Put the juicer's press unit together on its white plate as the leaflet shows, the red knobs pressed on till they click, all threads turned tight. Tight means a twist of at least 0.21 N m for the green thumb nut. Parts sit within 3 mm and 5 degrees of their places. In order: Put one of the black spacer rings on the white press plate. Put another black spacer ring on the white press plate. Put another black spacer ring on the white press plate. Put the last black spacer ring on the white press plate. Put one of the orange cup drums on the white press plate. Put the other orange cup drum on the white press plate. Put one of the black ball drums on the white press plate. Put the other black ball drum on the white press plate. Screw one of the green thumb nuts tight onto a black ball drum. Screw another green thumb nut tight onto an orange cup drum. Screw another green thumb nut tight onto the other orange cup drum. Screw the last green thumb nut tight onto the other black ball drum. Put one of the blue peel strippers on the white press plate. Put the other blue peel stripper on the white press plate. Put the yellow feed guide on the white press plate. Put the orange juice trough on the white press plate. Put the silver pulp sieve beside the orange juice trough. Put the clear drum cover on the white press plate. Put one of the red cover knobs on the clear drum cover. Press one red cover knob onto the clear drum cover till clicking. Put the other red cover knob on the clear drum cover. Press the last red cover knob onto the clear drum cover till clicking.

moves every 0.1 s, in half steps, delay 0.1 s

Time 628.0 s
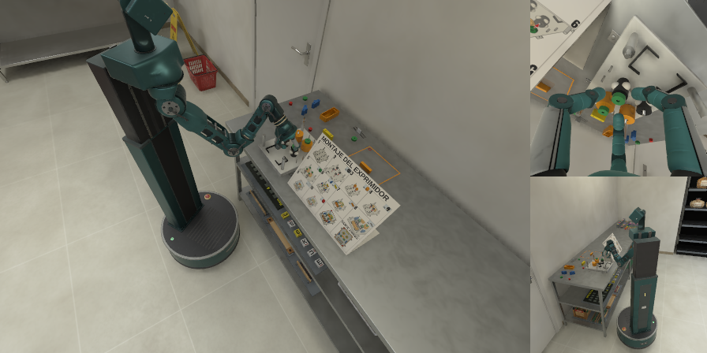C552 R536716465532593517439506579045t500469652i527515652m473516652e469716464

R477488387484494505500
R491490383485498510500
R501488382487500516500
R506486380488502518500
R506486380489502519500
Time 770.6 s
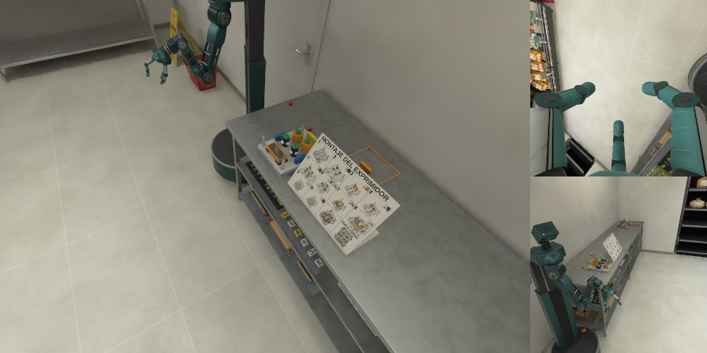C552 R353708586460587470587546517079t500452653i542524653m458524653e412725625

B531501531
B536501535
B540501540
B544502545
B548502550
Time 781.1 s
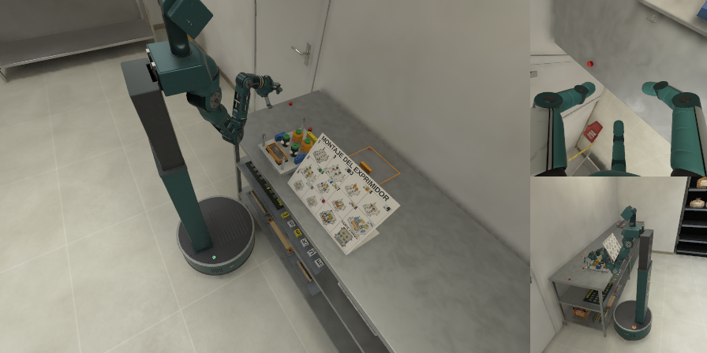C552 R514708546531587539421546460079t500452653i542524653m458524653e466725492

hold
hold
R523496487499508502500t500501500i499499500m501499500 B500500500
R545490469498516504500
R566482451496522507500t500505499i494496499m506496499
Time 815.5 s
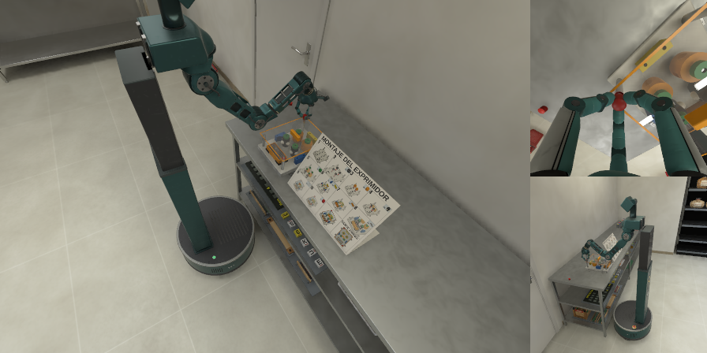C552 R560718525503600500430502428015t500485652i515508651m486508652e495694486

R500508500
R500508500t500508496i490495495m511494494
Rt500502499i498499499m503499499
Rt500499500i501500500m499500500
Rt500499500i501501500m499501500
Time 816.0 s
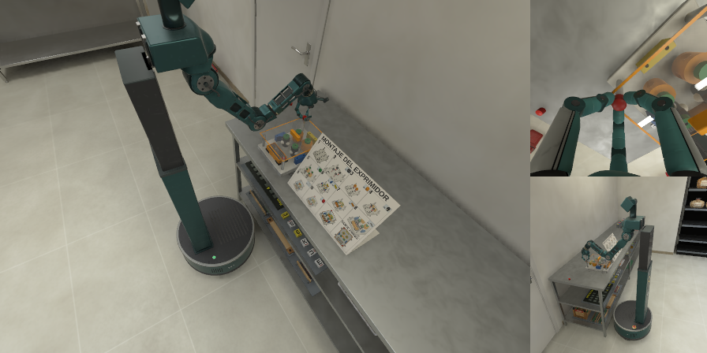C552 R560720525503600500430502428016t500484652i515509652m486508652e495695486

R500498500t500498500i501501500m498501500
R500486500501500503500t500498500i502501500m498501500
R500476500500500504500t500497500i502501500m497501500
R501482498t500497500
Rm498501500
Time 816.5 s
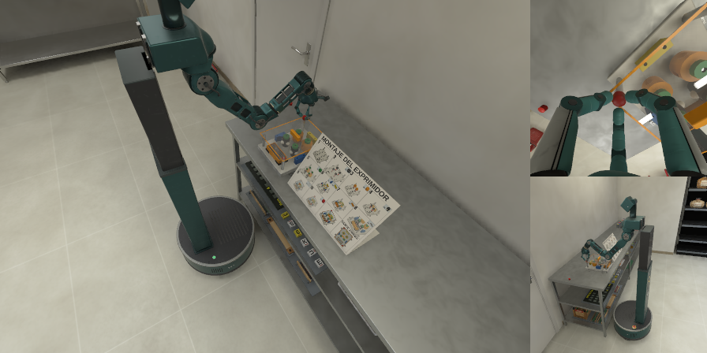C552 R560717525501600500430501428024t500480652i518510652m483510652e496693487

R498500499t500498500
hold
R500498500t500504500i498499500m503498500
R500492500499500502500i497498500m504498500
R500488500
R500488500t500504500i497498500m504498500
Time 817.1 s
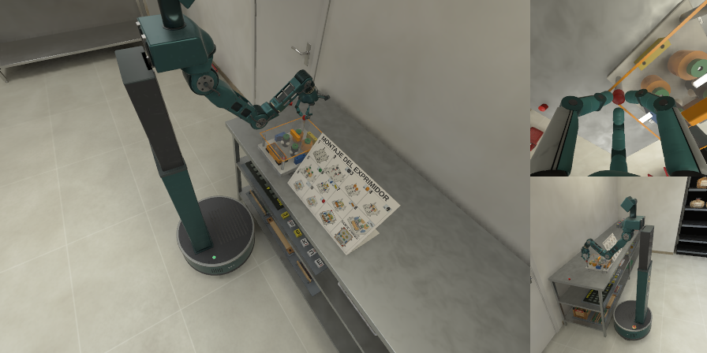C552 R560716525500600499430500428021t500482652i517510652m484509652e497693487

R500490500t500504500i497498500m504498500
Rt500504500i497498500m504498500
R500500500t500504500i496498500m504498500
R500504500t500504500i496498500m504498500
R500506500t500504500i496498500m504498500
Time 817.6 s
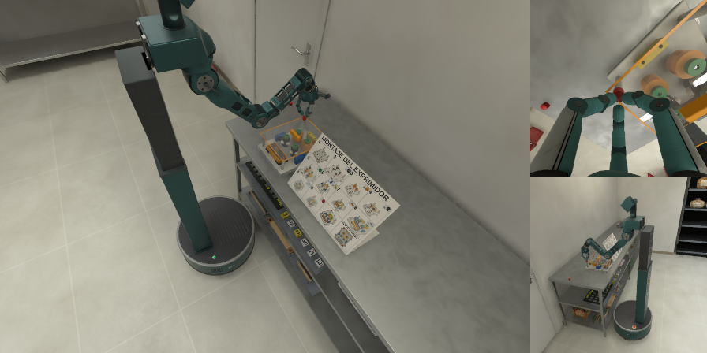C552 R560715525500600500430500428010t500488652i512507652m489506652e498692487

R500506500t500504500i496498500m504497500
R500508500t500504500i496498500m504497500
R498512499t500504500i496498500m505497500
R498514499t500504500i496498500
R497522496t500502499i498499499m502499499
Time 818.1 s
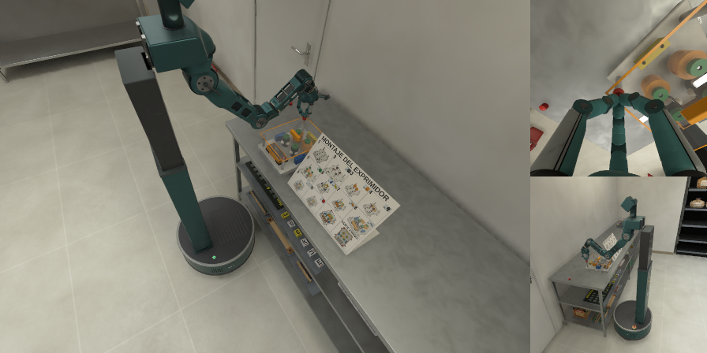C552 R560716525500600500430500428000t500492653i508505653m494504653e497692487

R497530496t500505497i494497497m506497497
R497536496t500508496i491495495m509495495
R497538496
R497538496
hold
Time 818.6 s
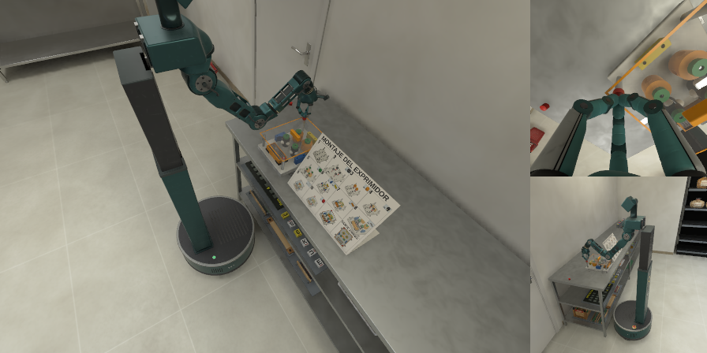C552 R559716525502600501430502428000t500492653i507504652m494504652e496693486

hold
R499530497i493496496m508495496
R501520498t500505498i496497498m505497498
R503510499t500496499i503502500m496502500
R503498504t500498499i502501500m497501500
R500484518499498502500t500493499i507504500m492505500
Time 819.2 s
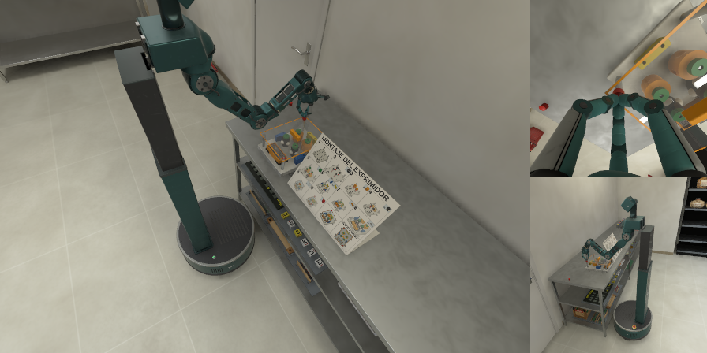C552 R560716525500600500430500428001t500490652i508504652m493504652e497693487

R494474537502496501500t500489500i510506500m489507500
R487482563503492499500t500485500i513508500m486508500
R485496585504488497500
R483506597504486497500
R484512600504486497500
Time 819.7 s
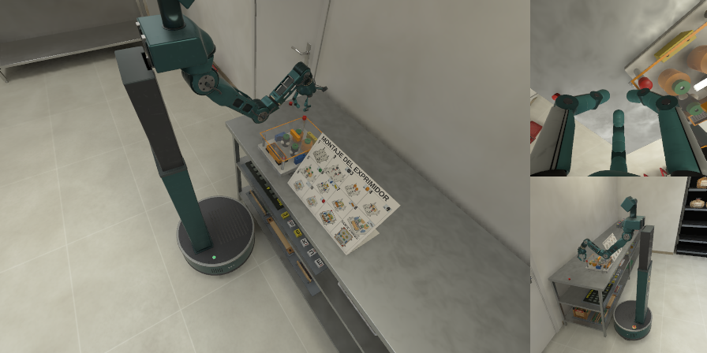C552 R557713540501600501435502424033t500475652i521512652m479512652e498689493

R485514598504488497500
R483512597506490497500
R483512597506490497500
R483512597505490496500
R483514597504490497500
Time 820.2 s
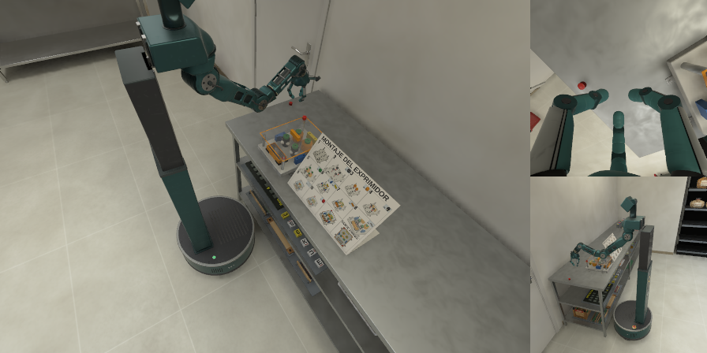C552 R553717566502600505444505417036t500474652i522513652m477513652e496683505

R484514595504492497500
R485512589505492496500
R487510581505494496500
R489506564504496497500
R492504545503496499500
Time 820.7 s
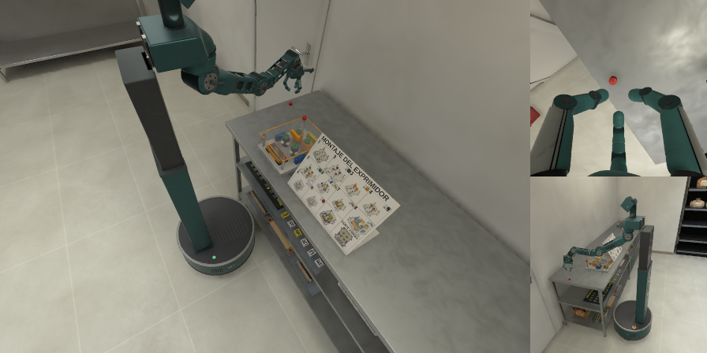C552 R549720589505600507450509414036t500474652i522513652m477513652e495670518

R497504523503498499500
hold
hold
hold
hold
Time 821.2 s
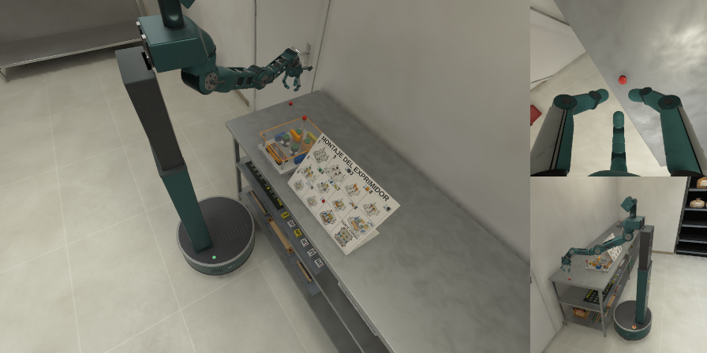C552 R548721594505600509451510413036t500474652i522513652m477513652e496664522

hold
R500504500
R500514500e500518500
R500532500e500536500
R500548500e500548500
R500554500e500546500
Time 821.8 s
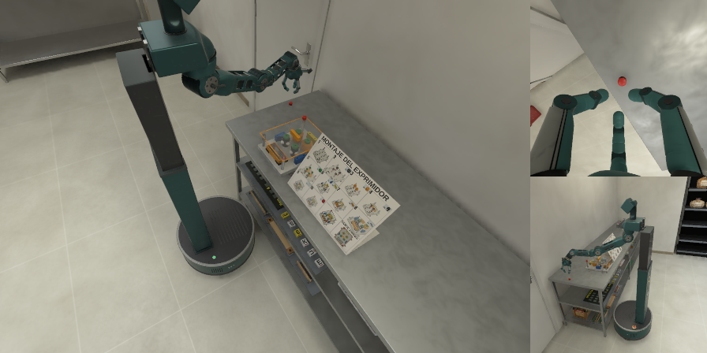C552 R548725594505600509451510413036t500474652i522513652m477513652e496668522

R500552500e500542500
R500546500e500542500
R500544500e500544500
R500542500e500546500
R500532500e500546500
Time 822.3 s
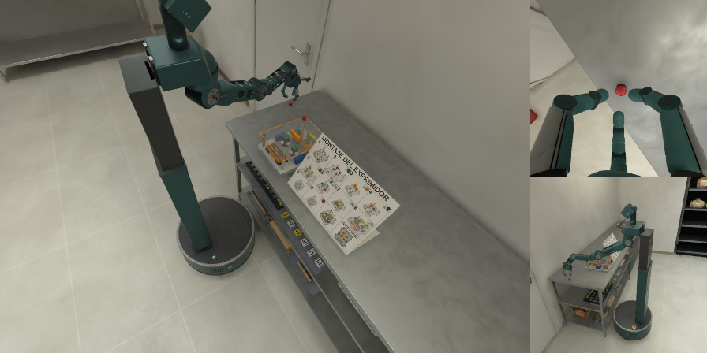C552 R548739594505600509451510413036t500474652i522513652m477513652e496679522

R500516500e500530500
hold
hold
hold
hold
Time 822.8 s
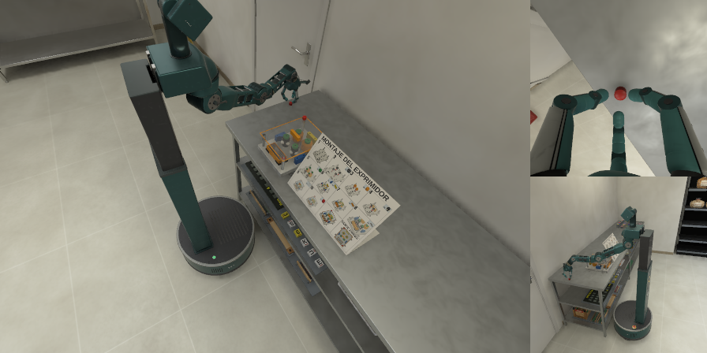C552 R548742594505600509451510413036t500474652i522513652m477513652e495686522

R501512498
R502524496t500502500i498499500m502499500
R501528498t500501500
R500526500t500505498i493496497m507496497
R500518500t500503500i498499500m503498500
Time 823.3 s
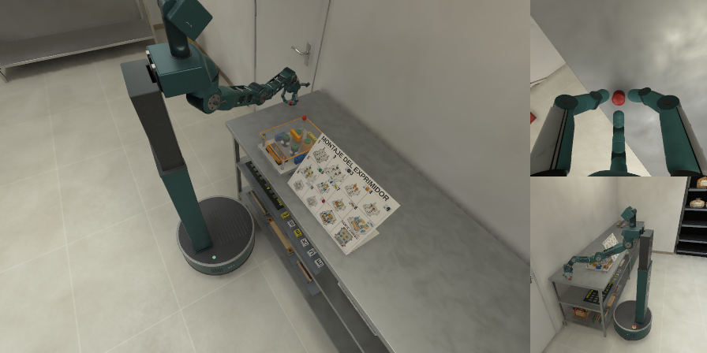C552 R549746593505600508451510413033t500475652i521512652m478512652e496686522

R500512500t500503499i496498499m504498499
Rt500499502i502501502m498501502
R500502500t500503501i498499501m502499501
Ri498499501m502499501
Rt500505500i496498500m504498500
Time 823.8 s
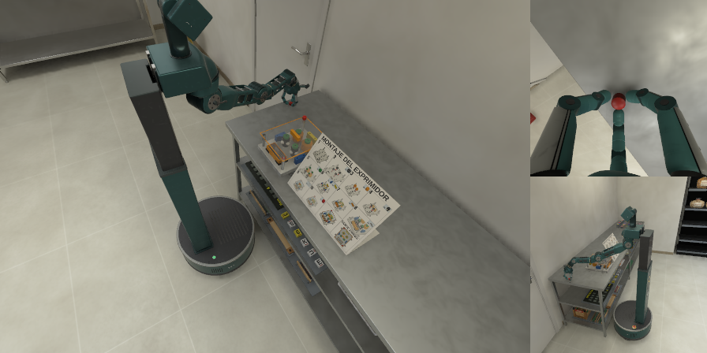C552 R549748594505599509451510413025t500479653i518510652m482511652e496685522

Rt500505500i496498500m504498500
Rt500505500i496498500m504498500
Rt500502499i497499499m503499499
Rt500506496i491495495m509495495
Rt500511494i485492491m515492491
